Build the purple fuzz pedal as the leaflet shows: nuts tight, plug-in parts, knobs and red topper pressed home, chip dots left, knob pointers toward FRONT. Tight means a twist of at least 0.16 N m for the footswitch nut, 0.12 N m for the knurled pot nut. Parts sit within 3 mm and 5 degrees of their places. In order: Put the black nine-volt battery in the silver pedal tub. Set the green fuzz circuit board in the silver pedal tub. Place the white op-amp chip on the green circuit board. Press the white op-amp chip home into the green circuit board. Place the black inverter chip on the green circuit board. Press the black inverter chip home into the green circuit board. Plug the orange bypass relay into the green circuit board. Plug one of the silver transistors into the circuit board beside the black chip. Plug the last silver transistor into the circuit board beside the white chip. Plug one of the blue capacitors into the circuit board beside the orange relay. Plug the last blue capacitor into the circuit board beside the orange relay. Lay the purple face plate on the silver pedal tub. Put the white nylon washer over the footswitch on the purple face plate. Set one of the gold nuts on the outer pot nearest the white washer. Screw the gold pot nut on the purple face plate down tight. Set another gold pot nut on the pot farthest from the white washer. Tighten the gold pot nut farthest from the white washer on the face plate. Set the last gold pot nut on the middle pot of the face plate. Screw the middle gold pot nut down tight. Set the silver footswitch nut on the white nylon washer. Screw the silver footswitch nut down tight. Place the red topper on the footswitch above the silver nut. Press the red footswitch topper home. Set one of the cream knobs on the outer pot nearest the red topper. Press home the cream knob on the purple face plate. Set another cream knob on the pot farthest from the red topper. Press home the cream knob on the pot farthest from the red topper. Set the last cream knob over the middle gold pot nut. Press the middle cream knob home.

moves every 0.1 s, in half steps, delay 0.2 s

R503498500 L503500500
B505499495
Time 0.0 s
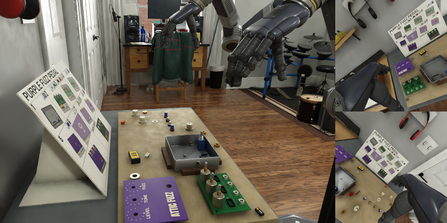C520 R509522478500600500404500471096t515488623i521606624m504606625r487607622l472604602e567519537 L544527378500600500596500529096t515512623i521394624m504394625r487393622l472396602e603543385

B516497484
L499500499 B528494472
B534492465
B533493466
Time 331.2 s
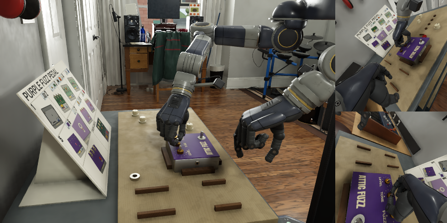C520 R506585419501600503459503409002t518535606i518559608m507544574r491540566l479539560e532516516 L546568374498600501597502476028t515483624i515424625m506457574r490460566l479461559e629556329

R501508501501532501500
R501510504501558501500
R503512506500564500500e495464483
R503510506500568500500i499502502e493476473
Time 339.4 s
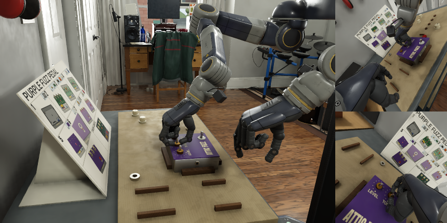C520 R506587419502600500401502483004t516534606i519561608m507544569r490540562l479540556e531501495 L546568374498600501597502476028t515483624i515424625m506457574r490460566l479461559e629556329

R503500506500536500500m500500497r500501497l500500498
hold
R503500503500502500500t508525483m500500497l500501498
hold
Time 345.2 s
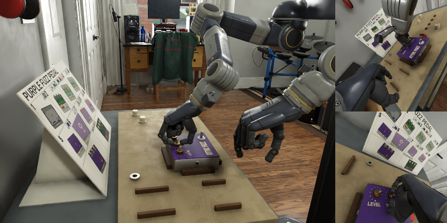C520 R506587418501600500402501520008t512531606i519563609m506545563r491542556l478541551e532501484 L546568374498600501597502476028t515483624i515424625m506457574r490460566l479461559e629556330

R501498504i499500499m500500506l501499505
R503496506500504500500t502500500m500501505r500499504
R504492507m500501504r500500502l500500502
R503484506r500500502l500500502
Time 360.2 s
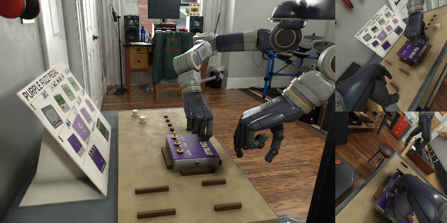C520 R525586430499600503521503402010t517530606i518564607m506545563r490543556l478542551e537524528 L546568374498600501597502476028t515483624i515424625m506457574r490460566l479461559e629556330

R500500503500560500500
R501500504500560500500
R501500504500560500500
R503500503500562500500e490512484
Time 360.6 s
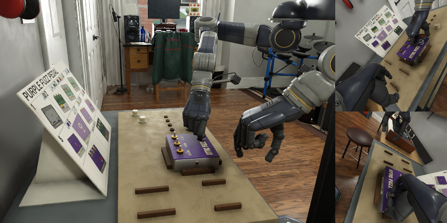C520 R525586431500600503472503404010t518530606i518564607m506545563r490543556l478542551e537510528 L546568374498600501597502476028t515483624i515424625m506457574r490460566l479461559e629556329

R503500503499574499500
R501500504500586500500
R500500503500596500500e475540429
R501500501500602500500e474534411
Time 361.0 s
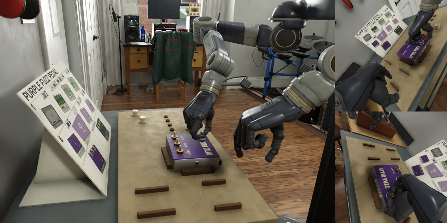C520 R525586431502600502430503429010t517530606i518564607m506545563r490543556l478542551e535512525 L546568374498600501597502476028t515483624i515424625m506457574r490460566l479461559e629556329

R503500503500602500500e480530402
R503500503500602500500
R503500503500604500500e494526408
R503500503501604499500e497486408
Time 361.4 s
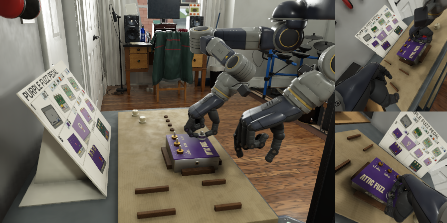C520 R525586431503600500400503495010t517530606i518564607m506545563r490543556l478542551e531520507 L546568374498600501597502476028t515483624i515424625m506457574r490460566l479461559e629556330

R503500503501602499500e501452409
R503500503500600500500e505440422 Le500498500
R503500503500568500500e506458455
R501500504500526500500
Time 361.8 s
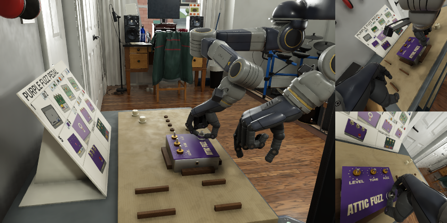C520 R526586431502600498425503567010t517530606i518564607m506545563r490543556l478542551e530518487 L546568374498600501597502476028t515483624i515424625m506457574r490460566l479461559e629556330

hold
R501500504500500500500
R501498501
hold
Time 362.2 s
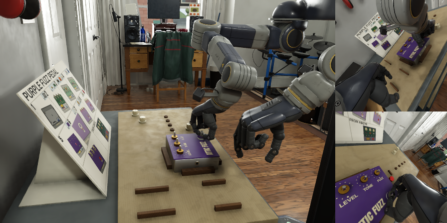C520 R526586431501600498449502586010t517530606i518564607m506545563r490543556l478542551e531513481 L546568374498600501597502476028t515483624i515424625m506457574r490460566l479461559e629556329

hold
hold
Rt500505498
Rt500503499i501496498
Rt500499500i500501500
Rt500498500i500502500
R503500503t500498500
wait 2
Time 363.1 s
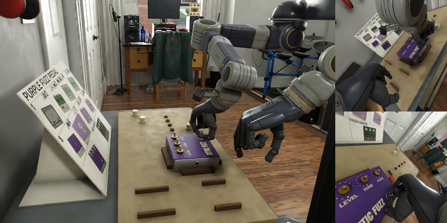C520 R526586431501600498449502586012t517528606i518565608m506545563r490543556l478542551e531513481 L546568374498600501597502476028t515483624i515424625m506457574r490460566l479461559e629556329

R500496503500494500500e500488503
R500494503500482500500e501468501
R500488503500454500500i500501500m500499503r500499502l500499502e501454513
R500484503499420499500e500452540
R499486504499400499500m500499505r500498503l500499504
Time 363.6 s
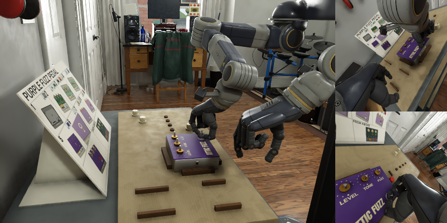C520 R526586431501600498444502583013t517527607i518566607m506545563r490543556l478542551e531510481 L546568374498600501597502476028t515483624i515424625m506457574r490460566l479461559e629556329

R499494504500396500500m500500506r500497503l501499504
R499498501499396501500m500500506r500499505l501499504
R500498500499396501500m500500505r500500504l501499503e509476595
R500498500500394500500r500501503l500499502e517472595
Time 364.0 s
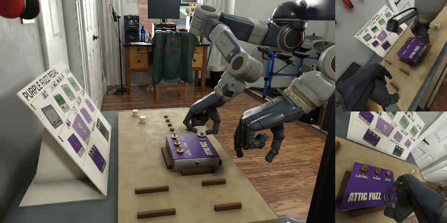C520 R525583431503600500404503528013t517527607i518567608m506543569r490540560l478540555e531501493 L546568374498600501597502476028t515483624i515424625m506457574r490460566l479461559e629556329

R501500501500394500500m500500502r500501503l500500502e524472591
R501500501499406499500r500500502
R500498500499424499500r500500502e521472544
R497498500499434499500
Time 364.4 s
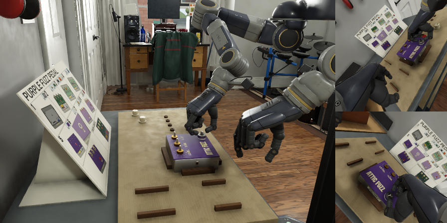C520 R525583431502600502414503450013t517527607i518567608m506543574r490540564l478539559e534496513 L546568374498600501597502476028t515483624i515424625m506457574r490460566l479461559e629556329

R499498499497440500500
R499498499497448500500e508484506
R499498499499454501500e500524523
R500498500499454501500e494570542
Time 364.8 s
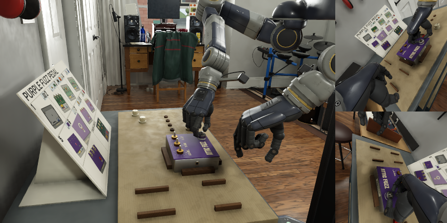C520 R525583431502600503451503413013t517527607i518567608m506543574r490540566l478539560e538489519 L546568374498600501597502476028t515483624i515424625m506457574r490460566l479461559e629556329

R501500501500454500500e492602547
R501500501500444500500e495624541
R503498500500432500500e498638521
R504498499499422501500e497630489
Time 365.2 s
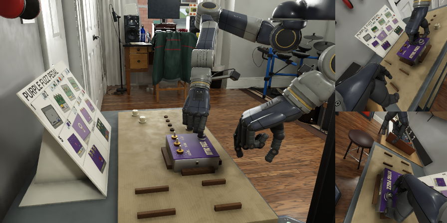C520 R525583431501600503483503401013t517527607i518567608m506543574r490540566l478539560e537501526 L546568374498600501597502476028t515483624i515424625m506457574r490460566l479461559e629556329

R504500499501410501500
R503502500501404501500
R503500500500434500500
R504498501500474500500
